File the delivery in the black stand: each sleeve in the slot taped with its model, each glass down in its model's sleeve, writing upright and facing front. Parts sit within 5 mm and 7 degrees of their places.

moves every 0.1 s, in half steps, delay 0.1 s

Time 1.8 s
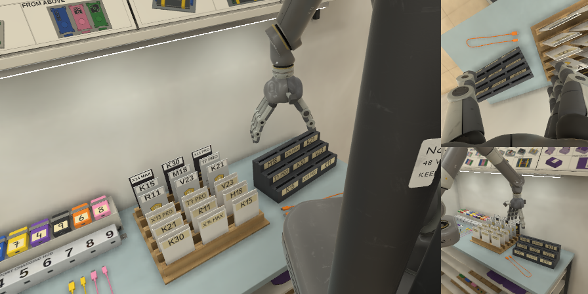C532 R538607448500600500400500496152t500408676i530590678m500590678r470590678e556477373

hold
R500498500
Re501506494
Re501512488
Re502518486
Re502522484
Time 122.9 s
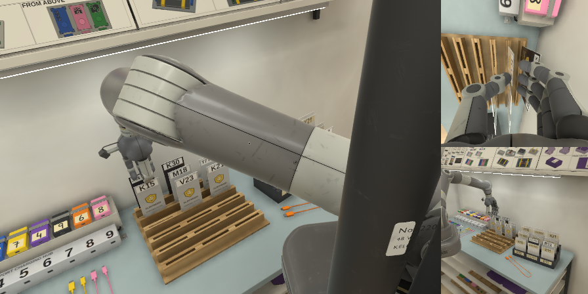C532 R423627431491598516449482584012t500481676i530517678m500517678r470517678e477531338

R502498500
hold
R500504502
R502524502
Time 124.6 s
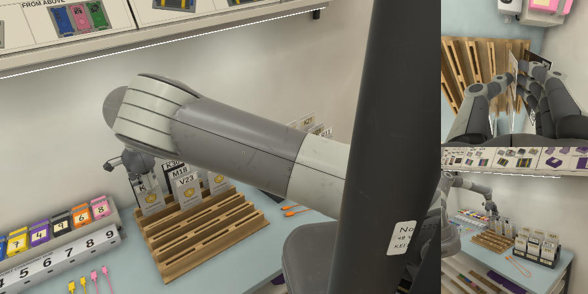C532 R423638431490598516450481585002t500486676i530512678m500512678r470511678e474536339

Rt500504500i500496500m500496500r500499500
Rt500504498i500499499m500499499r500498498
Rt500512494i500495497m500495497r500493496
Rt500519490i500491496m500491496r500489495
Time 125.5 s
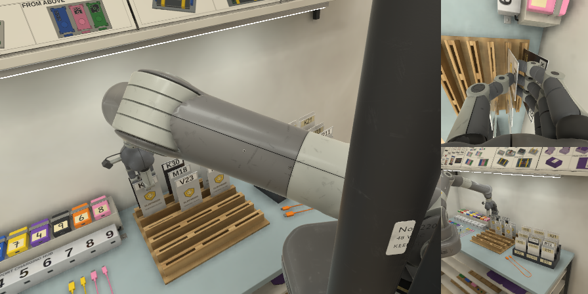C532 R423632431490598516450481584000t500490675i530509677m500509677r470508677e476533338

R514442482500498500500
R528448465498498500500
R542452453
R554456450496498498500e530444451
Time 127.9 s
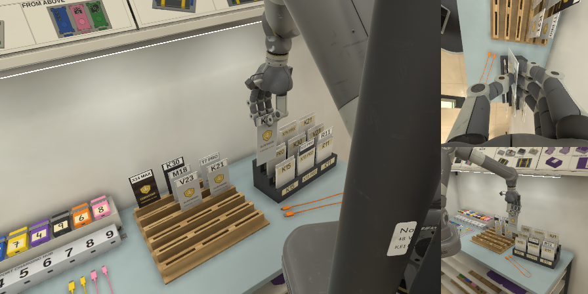C532 R533595450486599509444485582000t500490675i530509677m500509677r470508677e524491353

R562510540
R544514532
R524510517
hold
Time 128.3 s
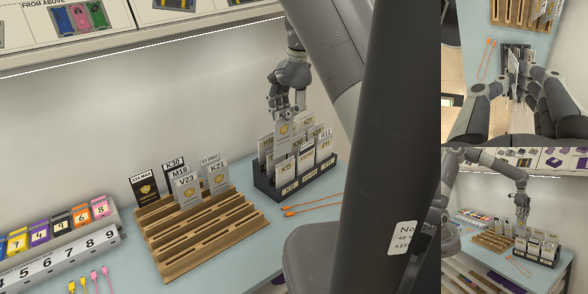C532 R543598457485599508444485582000t500490675i530509677m500509677r470508677e525494363

hold
hold
R505510493500496500500
R508520485500494502500
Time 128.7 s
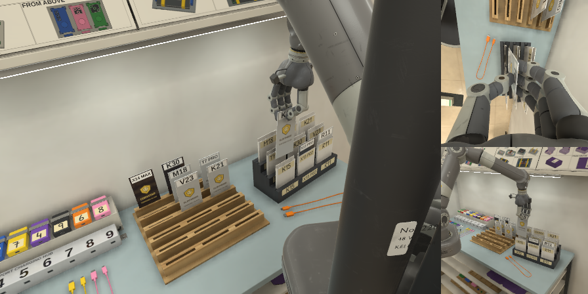C532 R543598456485599509444484581000t500490675i530509677m500509677r470508677e526494362

R506526487
R502526496
R498522504
R495514507
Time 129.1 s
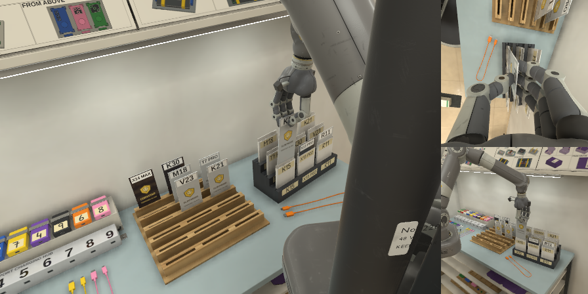C532 R544604454484598508442484580000t500490675i530509677m500509677r470508677e526494364

R499510506
R502516502
R497534496502500496500e481512504
R489552491505500493500
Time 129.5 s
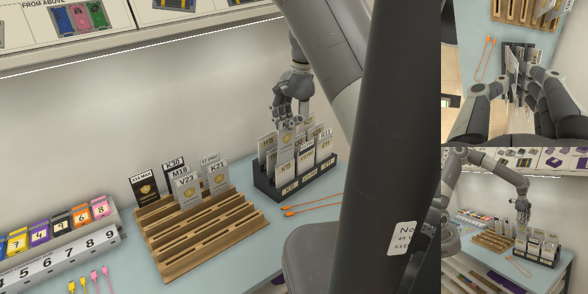C532 R544607455485598509442484580000t500490675i530509677m500509677r470508677e524496366

R487574488505500493500
R493588491505500495500
R498592496e476534531
R500582498502500498500
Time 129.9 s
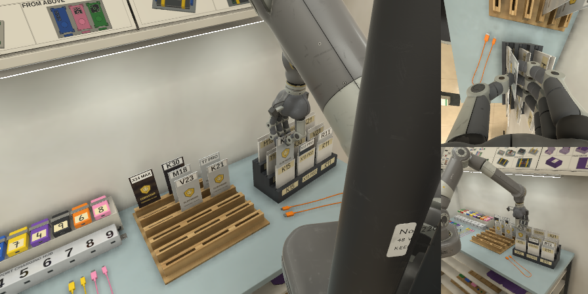C532 R541627453489599511441485580000t500490675i530509677m500509677r470508677e518503370

R500560498
R502536498
R500516498
hold
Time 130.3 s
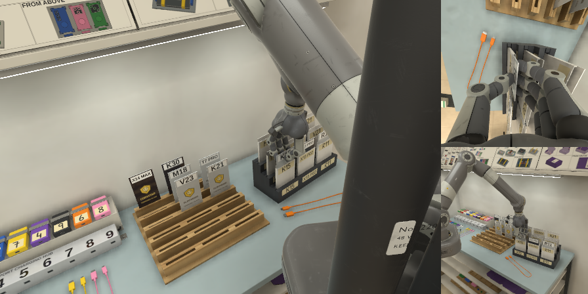C532 R542637453490599512441484579000t500490675i530509677m500509677r470508677e517506374

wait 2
Rt500514493i500492497m500492497r500492497
Rt500505498i500497499m500497499r500497499
Rt500499500i500501500m500501500r500501500
Rt500498500i500502500m500502500r500502500
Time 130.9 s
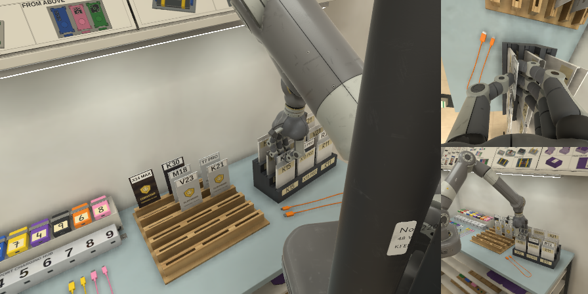C532 R541637453490599512441484579000t500487675i530511678m500511677r470510678e517506374

Rt500497500i500503500m500503500r500503500
Rt500496500i500504500m500504500r500504500
Rt500495500i500505500m500505500r500505500
Rr500505500
hold
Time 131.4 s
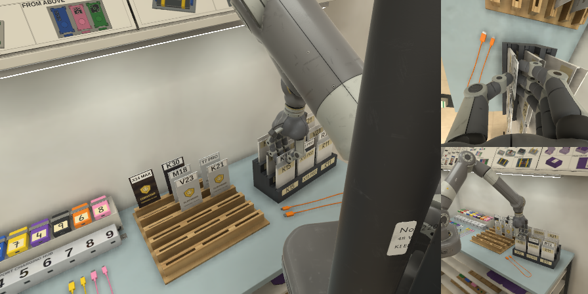C532 R541637453490599512441484579008t500483675i530515678m500515677r470514678e517506374

Rt500498500
R500496500m500501501
R500484500
R500468500
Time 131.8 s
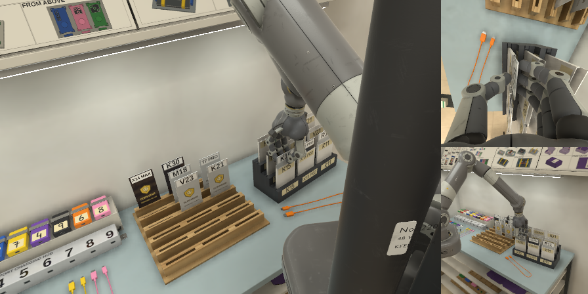C532 R541636453490599512441484579012t500481675i530516678m500517678r470517678e517506374

R502450500
R498442500e501478472
R478448495
R459460491500502500500
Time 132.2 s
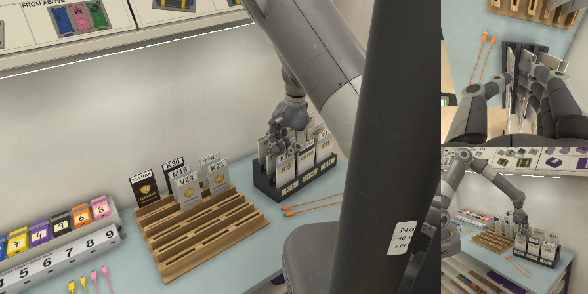C532 R541625453490599513441484579013t500481675i530517678m500517678r470517678e518501367

R439470487
R426478483500502500500
R412486481500504500500e465502457
R404494478500504500500e459508457
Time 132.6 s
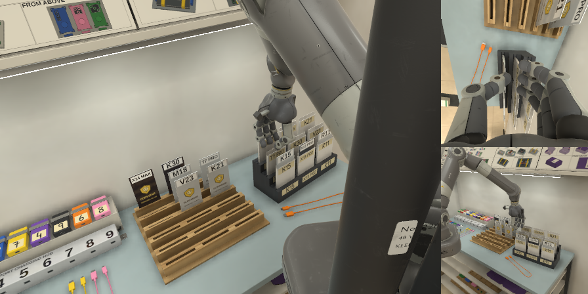C532 R523618449490599513443483581013t500481675i530517678m500517678r470517678e513499358

R398500477e459510459
R396504477500502500500e458512463
R396508477502504502500e458516465
R396510477e460520465
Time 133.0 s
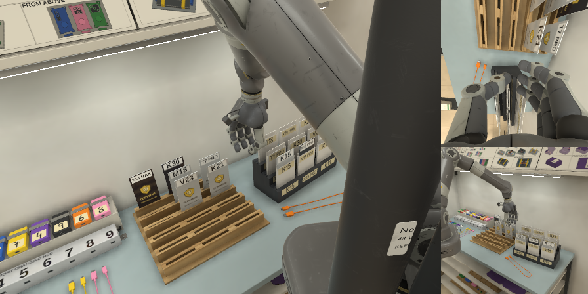C532 R503619445490599514445483582013t500481675i530517678m500517678r470517678e503502349

R398512477502502500500
R396514477502504500500
R398518477
R402518478500502502500e461534475
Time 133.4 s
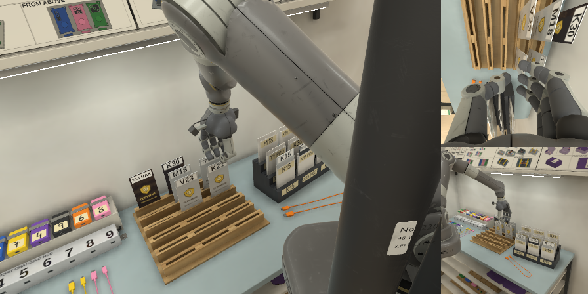C532 R477622439491598515447482583013t500481675i530517678m500517678r470517678e494508342

R412516481502502502500e463534475
R422516482502502502500e468530480
R435514484502502502500
R451512490
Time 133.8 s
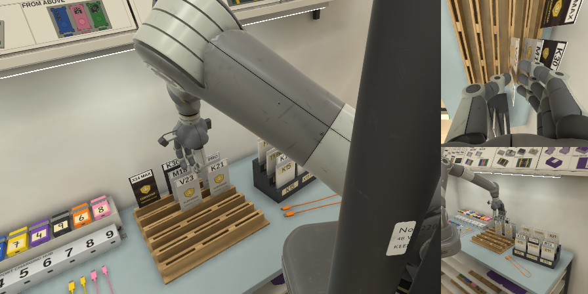C532 R459626435490598516449481584013t500481675i530517678m500517678r470517678e486515337

R474506495
R494502499
R502500500
hold
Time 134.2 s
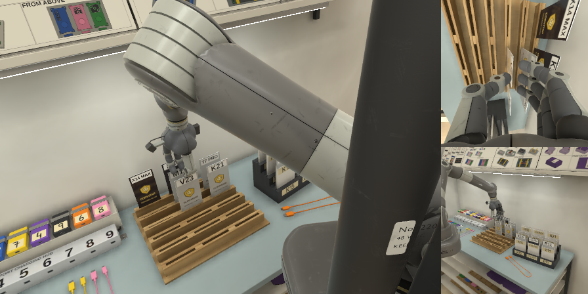C532 R456627434490598516449481584013t500481675i530517678m500517678r470517678e485516337

R500504500
R502524500500502500500
R502546502498502500500
R500552502
